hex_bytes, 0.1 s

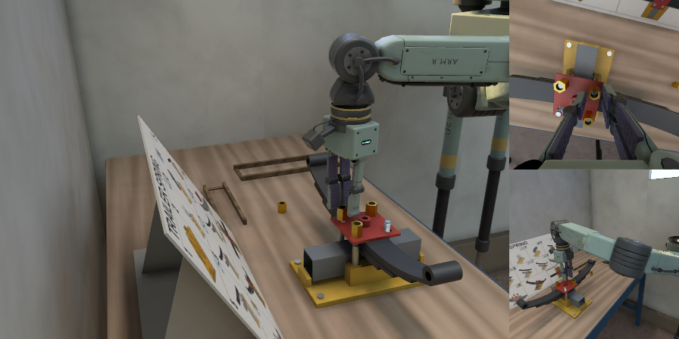R 146 380 751, -1 100 -1, -46 0 89, 27. Base. Camera 515, -1 39 92, 100 3 0

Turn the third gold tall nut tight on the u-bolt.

8048067FB7FB806562C6C800800800
